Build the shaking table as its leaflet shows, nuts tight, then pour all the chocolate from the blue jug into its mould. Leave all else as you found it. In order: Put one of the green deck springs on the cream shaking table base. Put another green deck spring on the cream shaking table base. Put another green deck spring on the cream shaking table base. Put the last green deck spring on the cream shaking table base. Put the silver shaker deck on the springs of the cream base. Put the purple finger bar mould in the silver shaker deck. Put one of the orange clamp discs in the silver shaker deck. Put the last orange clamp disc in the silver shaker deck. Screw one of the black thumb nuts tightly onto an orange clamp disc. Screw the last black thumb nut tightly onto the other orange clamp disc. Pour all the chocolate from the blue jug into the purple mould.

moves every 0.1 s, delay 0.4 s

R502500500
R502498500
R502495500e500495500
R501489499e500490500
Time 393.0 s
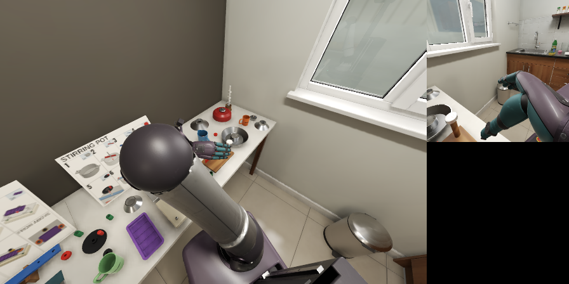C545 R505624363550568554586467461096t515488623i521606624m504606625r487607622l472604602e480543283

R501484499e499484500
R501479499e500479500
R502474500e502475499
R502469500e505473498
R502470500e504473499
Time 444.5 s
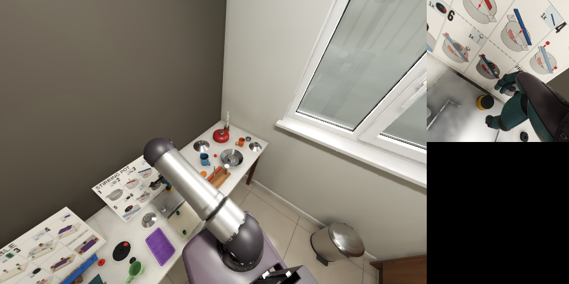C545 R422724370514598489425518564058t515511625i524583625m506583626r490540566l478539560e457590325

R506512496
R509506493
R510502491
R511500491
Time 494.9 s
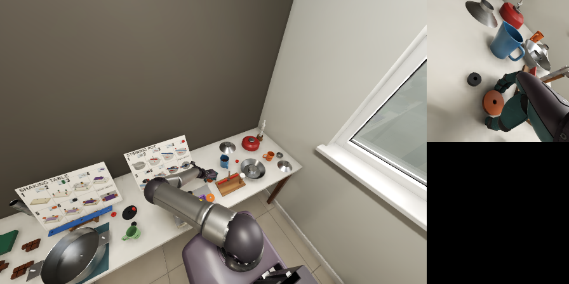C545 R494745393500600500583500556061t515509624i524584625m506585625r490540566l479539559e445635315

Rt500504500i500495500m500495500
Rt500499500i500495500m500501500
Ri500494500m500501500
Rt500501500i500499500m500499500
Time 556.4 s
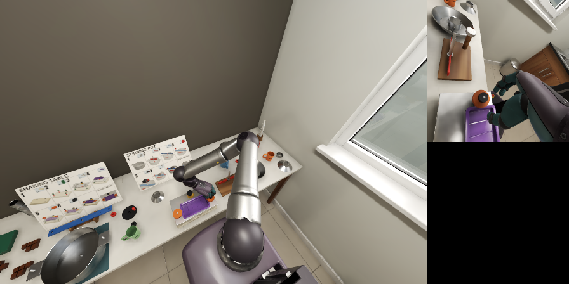C545 R489705346500600501600500508044t515518625i524576626m507577625r490540566l479539559e534610358

R497496498500434500500e518464487
R497496497500435500500e525461483
R497496497500439500500e531462480
R498496497500445501500
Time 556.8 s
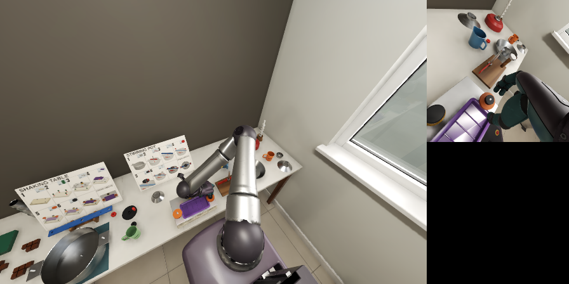C545 R487704345500600500571500570044t515518625i524576626m507577625r490540566l479539559e533601357

R499497498500456501500
R500498498500467501500
R500499499500481501500
hold
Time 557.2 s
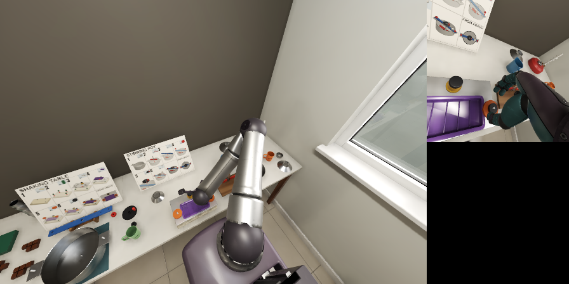C545 R486703345500600500493500600044t515518625i524576626m506577625r490540566l479539559e542586350

hold
R500499500500500500500
hold
hold
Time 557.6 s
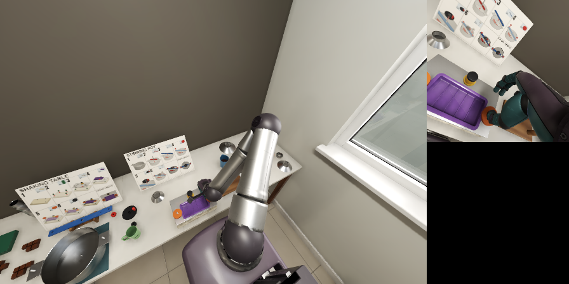C545 R485702344500600500457500590044t515518625i524576626m507577625r490540566l479539559e547580346

R489500496500496500500
R477500493500490500500
R460500489500484500500e472504511
R448499486500479500500
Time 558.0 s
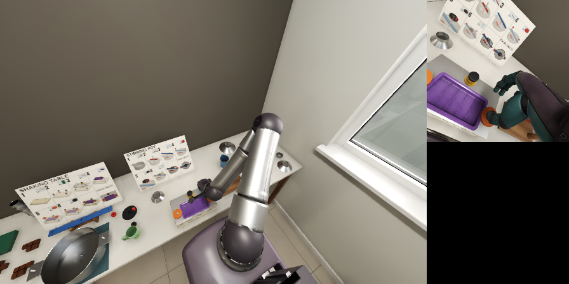C545 R485702345500600500456500590044t515518625i524576626m507577625r490540566l479539559e547580346

R437499482500475500500
R430499480500472501500
R427499479500470501500e444500504
R426499479500470501500e444500500
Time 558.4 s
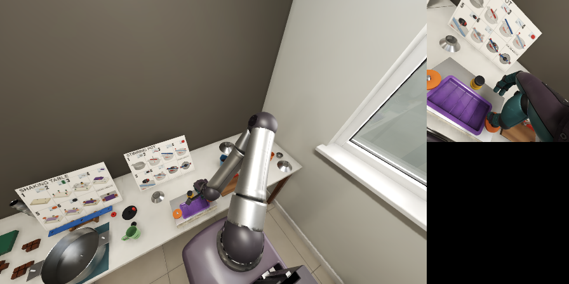C545 R478702343500600499448500585044t515518625i524576626m506577625r490540566l479539559e542581348

R426499479501470500500e444499497
R426499480500470501500e442499492
R426499480500469501500e442499488
R426501480500469501500e441500485
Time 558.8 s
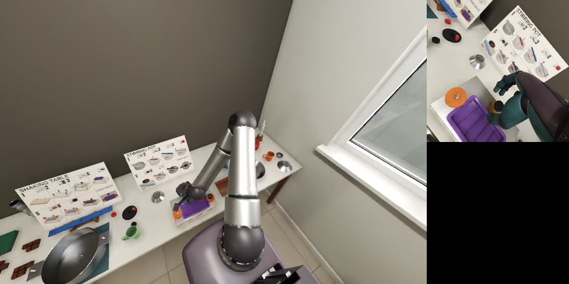C545 R452702336500600499420500561044t515518625i524576626m507577625r490540566l479539559e519581351

R427505480500470501500e440506483
R428510480500471501500e439513481
R430518481500472500500e440523481
R434527482500473500500
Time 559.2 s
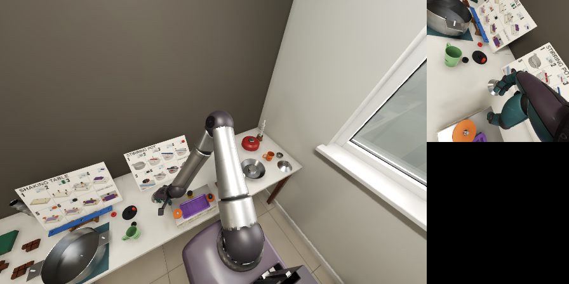C545 R429702330500600500405500532044t515518625i524576626m507577625r490540566l479539559e503580348

R439538483500475501500
R446547485500477501500
R455551487500481501500e460562488
R464549490500484501500
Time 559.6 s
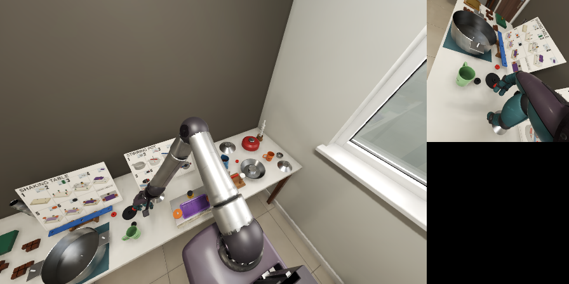C545 R404706324501600500400501497044t515518625i524576626m507577625r490540566l479539559e482583342

R477543494501490501500
R488535497501495501500
R496521499
R500509500
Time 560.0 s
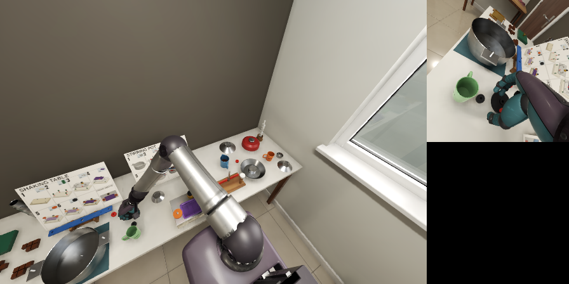C545 R383721318501600499405500468044t515518625i524576626m507577625r490540566l479539559e463600335

hold
hold
hold
hold
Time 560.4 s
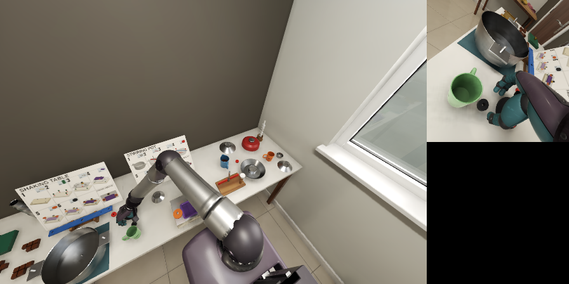C545 R377734317500600500408500460044t515518625i524576626m507577625r490540566l479539559e458615333

hold
hold
hold
R502498500
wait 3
R503509497499499500500
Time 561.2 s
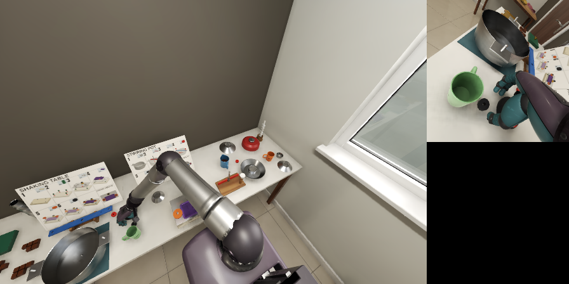C545 R377735317500600500408500460044t515518625i524576626m507577625r490540566l479539559e458616334

R504518494
R505522494
R503519496
R502516498
R501514499
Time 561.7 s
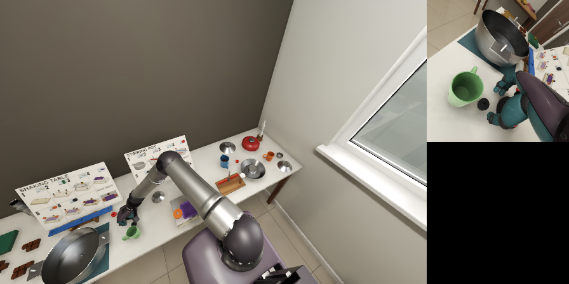C545 R377735317500600500408500460044t515518625i524576626m506577625r490540566l479539559e458616334

R501509499
hold
hold
hold
